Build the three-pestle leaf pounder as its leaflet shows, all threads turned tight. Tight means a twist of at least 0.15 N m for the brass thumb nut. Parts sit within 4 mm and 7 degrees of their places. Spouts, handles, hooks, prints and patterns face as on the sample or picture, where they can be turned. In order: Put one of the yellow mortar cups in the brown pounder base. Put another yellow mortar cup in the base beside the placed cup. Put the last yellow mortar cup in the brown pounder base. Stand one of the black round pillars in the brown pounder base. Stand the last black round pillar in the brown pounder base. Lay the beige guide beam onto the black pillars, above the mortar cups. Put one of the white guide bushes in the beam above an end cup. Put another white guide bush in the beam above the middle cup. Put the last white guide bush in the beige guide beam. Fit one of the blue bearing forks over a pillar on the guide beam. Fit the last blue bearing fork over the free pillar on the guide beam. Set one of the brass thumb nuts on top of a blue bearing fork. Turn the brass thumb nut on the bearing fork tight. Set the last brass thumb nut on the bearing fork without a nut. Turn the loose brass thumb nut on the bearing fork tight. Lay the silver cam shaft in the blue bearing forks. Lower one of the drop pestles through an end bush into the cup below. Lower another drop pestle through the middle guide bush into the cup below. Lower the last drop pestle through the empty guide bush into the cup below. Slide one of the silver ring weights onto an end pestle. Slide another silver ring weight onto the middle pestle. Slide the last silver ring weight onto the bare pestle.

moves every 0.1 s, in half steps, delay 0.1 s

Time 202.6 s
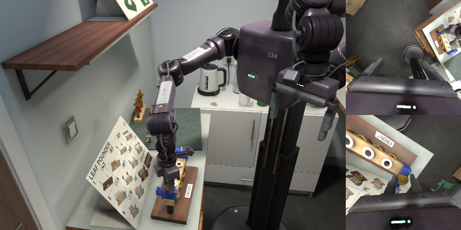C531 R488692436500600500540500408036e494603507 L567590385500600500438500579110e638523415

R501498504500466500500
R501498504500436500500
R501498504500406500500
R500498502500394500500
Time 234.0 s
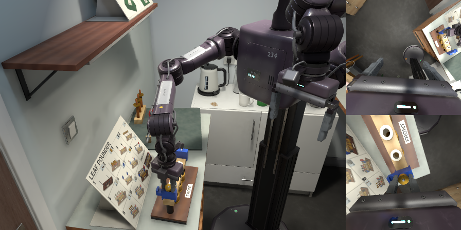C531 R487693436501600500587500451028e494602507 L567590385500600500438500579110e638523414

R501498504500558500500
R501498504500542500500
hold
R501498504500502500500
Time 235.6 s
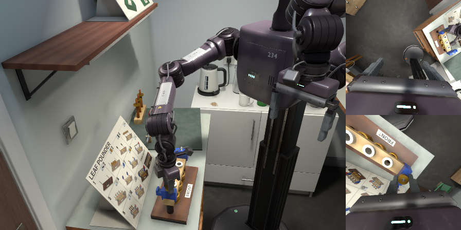C531 R487693436500600500545500411028e494605507 L567590385500600500438500579110e638523414

hold
R502500502500500500500
R504500503
hold
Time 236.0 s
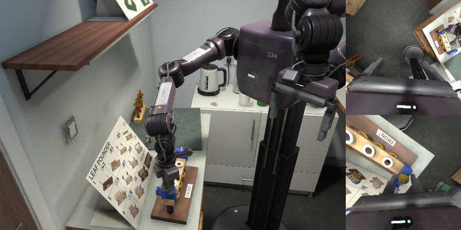C531 R487693436500600500544500410040e494605507 L567590385500600500438500579110e638523414

hold
hold
hold
R499488504
R501474506
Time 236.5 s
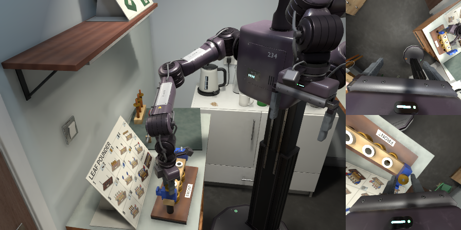C531 R487693436500600500544500410040e494605507 L567590385500600500438500579110e638523414

R501458520e484470516
R499450540500498502500e471454534
R498464570500494502500e462448557
R500488601500490500500e460454583
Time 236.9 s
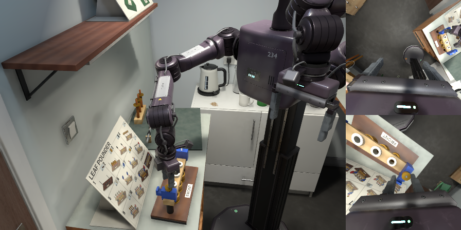C531 R487685440499600499545500411040e490599512 L567590384500600500438500578110e638523414

R501498613500486498500e467464594
R501502613500482498500e477476594
R499504611500482498500
R499504609500484500500
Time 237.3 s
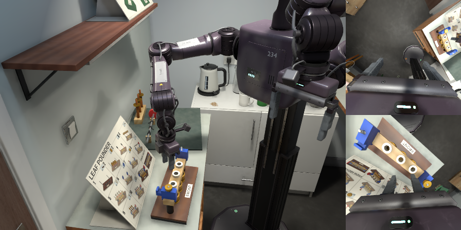C531 R487683463500600499554500416040e482590533 L567590385500600500438500579110e638522414

R501504609500484500500
R501502609500482500500
R501504611502482500500
R501506609502482500500
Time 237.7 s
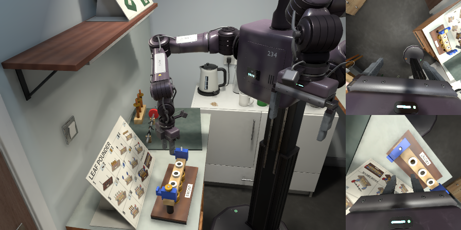C531 R487684487500600499564499423040e483589557 L567590385500600500438500579110e638522414

R499508609500482498500
R500510607500484500500
R502516607500484500500
R502520605500484500500
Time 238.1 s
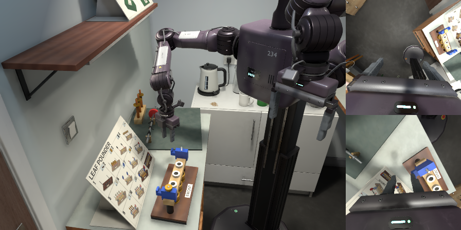C531 R486686511500600499574499433040e490588579 L567590385500600500438500579110e638522414

R500522607502484500500
R500522605502482500500
R502522605500482500500
R502522605500484500500e569490560
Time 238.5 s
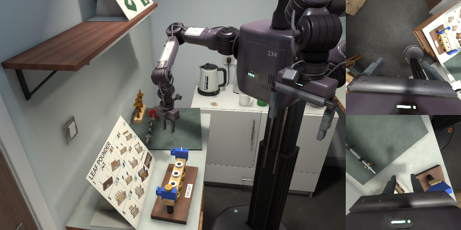C531 R486691534500600500582499443040e503587597 L567590385500600500438500579110e638522414

R502522605500484500500e570492552
R500522605500482502500
R500522605500482502500
R502524605500482500500
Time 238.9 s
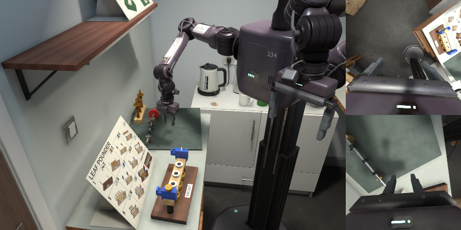C531 R486697558500600499589499454040e519584609 L567590385500600500438500579110e637523414

R502524603502484500500
R502524603502484500500
R500524603500482500500e523492509
R500526603500482502500e517496506
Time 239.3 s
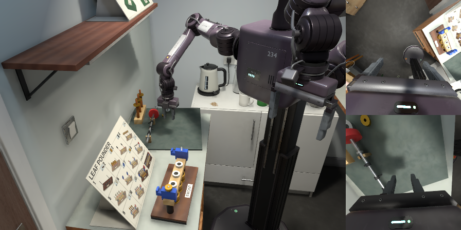C531 R485702581501600500594499465040e528580613 L567590385500600500438500579110e637523414

R502526603500484502500e510498503
R504526605500484500500
R502526603500484500500
R500526601500484500500
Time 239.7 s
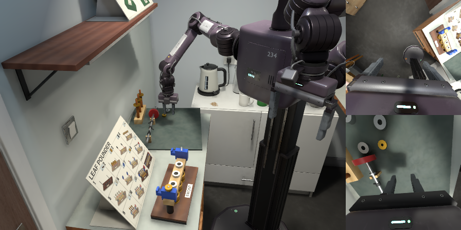C531 R485709604501600499598499478040e530580614 L567590385500600500438500579110e637523414

R501524597502484500500
R500522591502486502500e466506485
R501518579500492502500e458508480
R504516563500494500500e457512478
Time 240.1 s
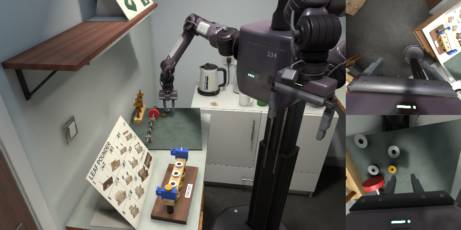C531 R485715626500600499599499490040e524581612 L567590385500600500438500579110e637523414

R502512545e465512479
R502506531e476510485
R503504521e481508489
R502502512500498502500e487506492
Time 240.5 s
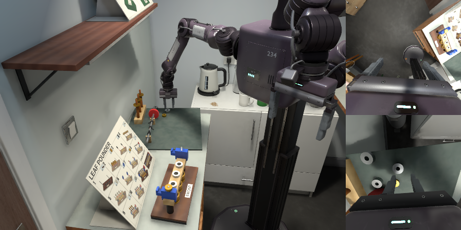C531 R485718637501600499600499492040e516583608 L567590385500600500438500579110e637523414

R503500506
hold
hold
hold
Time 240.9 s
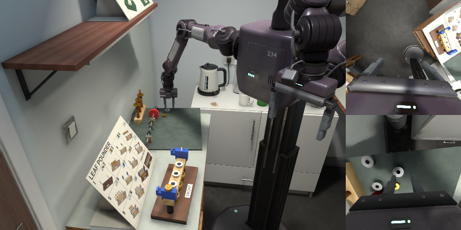C531 R485718639500600499600500493040e515584607 L567590385500600500438500579110e637523414

hold
R502498498
R503498496
R503498496
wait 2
R502498498 B498498501
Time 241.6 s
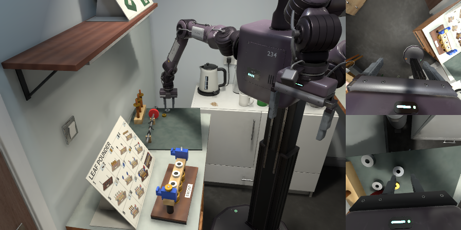C531 R485718638500600499600500493040e515584607 L567590385500600500438500579110e637523414

B490491501
B479480501
B469472501
B467469501
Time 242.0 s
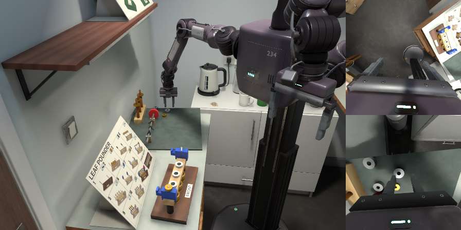C531 R485717642500600500600500494040e516584612 L568591388500600500438500578110e639523420

B471473500
B481482500
hold
hold
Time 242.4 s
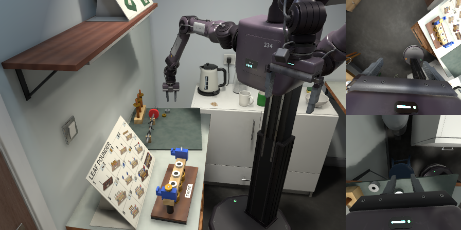C531 R488719663500600498600500494040e518584629 L571588412500600498438501578110e641522437

hold
hold
hold
hold
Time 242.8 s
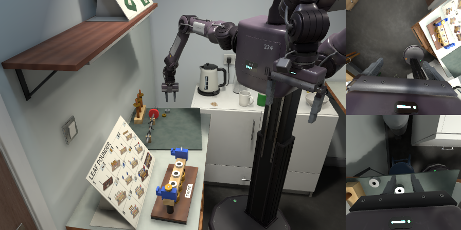C531 R487717657500600500600500494040e518584629 L571591404500600501438500578110e641523436

hold
hold
hold
hold
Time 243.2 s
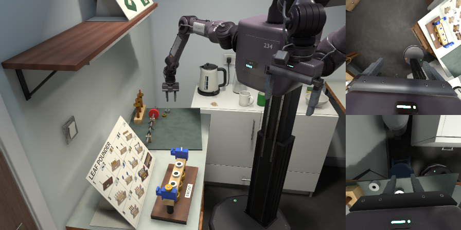C531 R488719661500600499600500494040e518584629 L571589409500600499438501578110e641522437

R505492493502500500540 L503502494
R506494497502500500540
R506496501502500500540
R504498503500500500540
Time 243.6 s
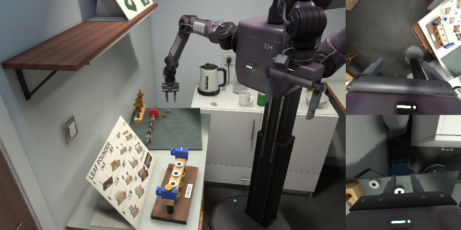C531 R488718659500600500600500494040e519583629 L570590407500600500438500578110e641523437

R504500503500500500540 L504498501
R502498498500500500540
R503496496500500500540
R502496498500500500530
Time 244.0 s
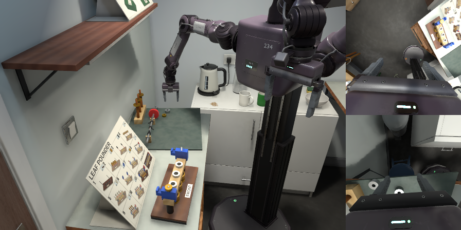C531 R488718659500600500600500494080e519583629 L571589408500600499438501578110e641522437

R502498500
hold
hold
hold
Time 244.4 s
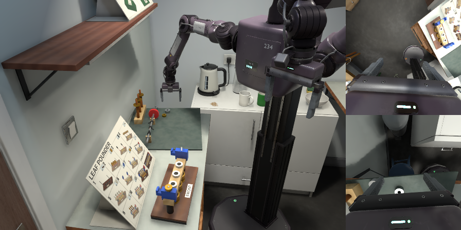C531 R488718659501600500600500494110e519583629 L571590408500600500438500578110e641522437

hold
L504500499
hold
hold
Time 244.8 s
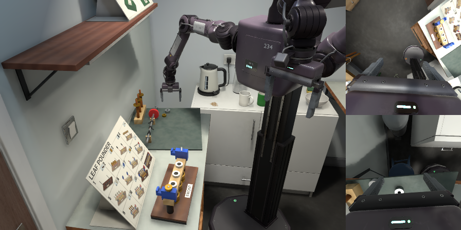C531 R488718659501600500600499494110e519583629 L571590408500600500438500578110e641522437

R504500501
R506500503500502502500
hold
hold
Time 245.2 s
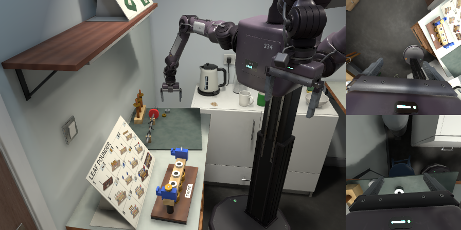C531 R488718660500600500600500493110e519583629 L571589408500600500438500578110e641522437

hold
R502506500
R502518502
R500530502
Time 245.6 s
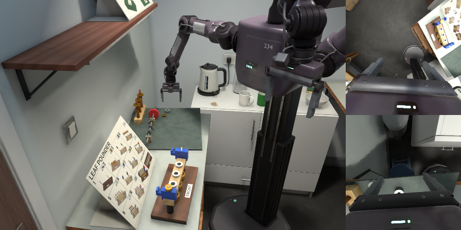C531 R488719660500600500600500493110e518584629 L571590408500600500438500578110e641522437

R502538500
R502536500500498500500e472546470
R502530498e485536480
R507520495e495526493
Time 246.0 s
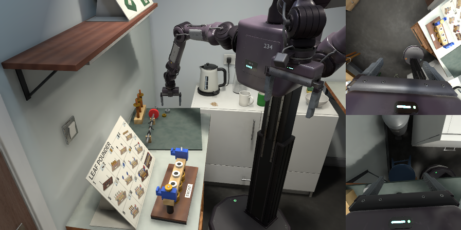C531 R488727660500600500600500494110e511592623 L570590408500600500438500578110e641522437

R504510488
R504502488
R500498488
R501498492
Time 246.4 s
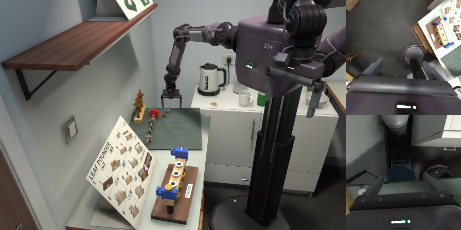C531 R488730658500600500600500494110e510595622 L571589408500600500438500578110e641522437

R505498493
R508498487500502500500
R511498479
R514500470498504500500
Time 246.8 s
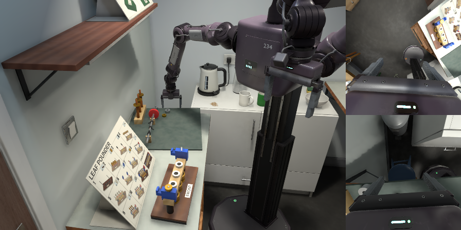C531 R488729657500600501600500494110e511593623 L570589408500600499438501578110e641522437

R515498466498506500500
R513498463
R511498467496504499500
R510498469496504499500
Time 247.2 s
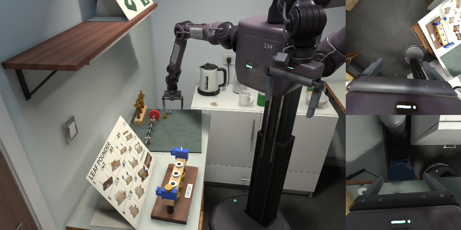C531 R491729652500600502600500490110e512591624 L571589408500600500438500578110e641523437

R511498467498504500500
R511498467498504500500
R513500465496504499500
R513500467496504499500
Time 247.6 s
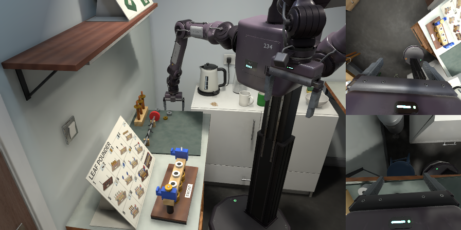C531 R492729648500600502599501487110e513589625 L571589408500600499438501578110e641522437

R510500469496504499500
R510500473
R507500477496502499500
R507500479
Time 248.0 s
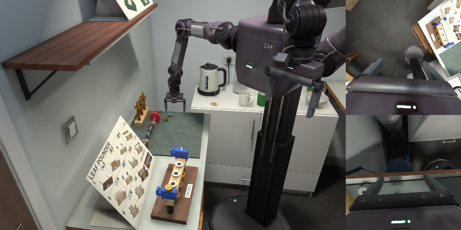C531 R494729644500600502599501485110e513587625 L571589408500600500438500578110e641522437

R504500482
hold
R504500486
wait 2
R505498495498500500460
R506494503498500500460
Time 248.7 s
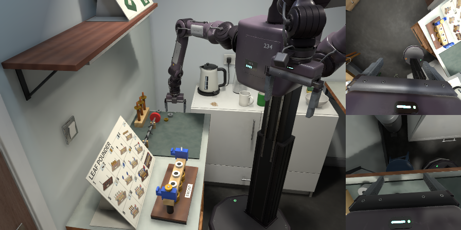C531 R495729643500600501599501484110e514587626 L571589408500600499438501578110e641522437

R505486505498500500460
R504474503
R496460487500504500500e519466511
R486450468500510500460e520458513
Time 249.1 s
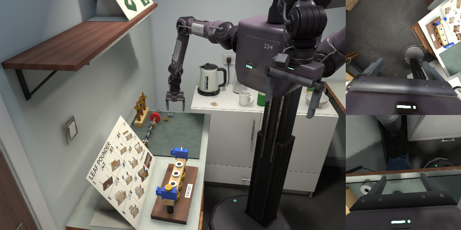C531 R495726643500600501599500483087e515585627 L571590407500600500438500578110e641522437

R473450444500518500470
R460460422498524500500
R457476417500526500500
R460492422500526500500
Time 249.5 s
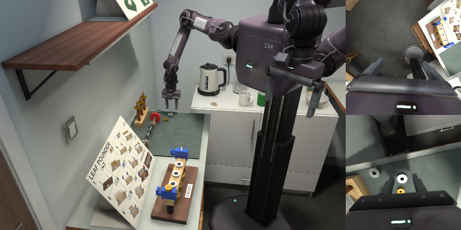C531 R488716629500600500595500469050e519577629 L571589408500600500438500578110e641522437

R469502433500524500500
R475508446500518500500
R485512466500510500500
R491514479500506500500
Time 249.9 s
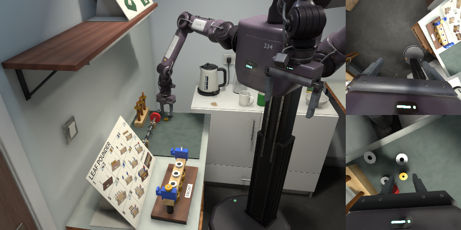C531 R480717616500600500589500454050e516581628 L570590408500600500438500578110e641522437

R499514490
R501510494
hold
hold
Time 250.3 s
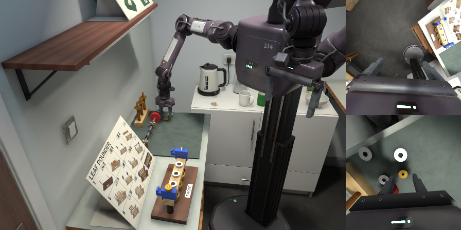C531 R479720613500600500588500453050e514584626 L571589408500600500438500578110e641522437

hold
hold
R502510502
R501520504498500502500
R502526502
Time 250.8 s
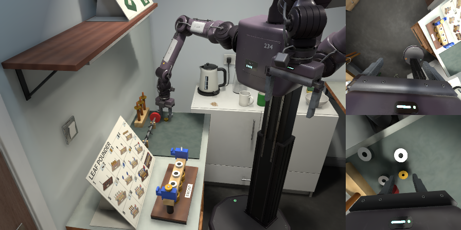C531 R479722614500600500588500453050e513585625 L571589408500600500438500578110e641522437

R504526501
R504522501
R502514500
hold
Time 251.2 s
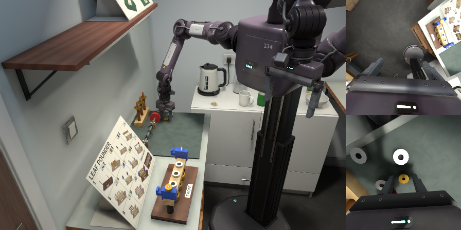C531 R479727614500600500588500453050e511588623 L570590408500600500438500578110e641522437

R504500501
hold
R502498500
hold
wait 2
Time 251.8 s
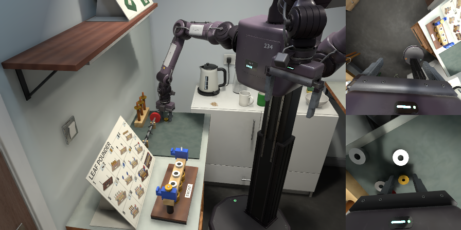C531 R479728614500600500588500453050e511589623 L571589408500600500438500578110e641522437

R500498498
hold
hold
hold
R502498500500500500474
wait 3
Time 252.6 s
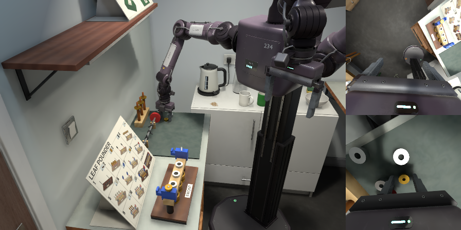C531 R479728614500600499588500453050e510589623 L571589408500600500438500578110e641522437

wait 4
R504498501500500500496
hold
hold
hold
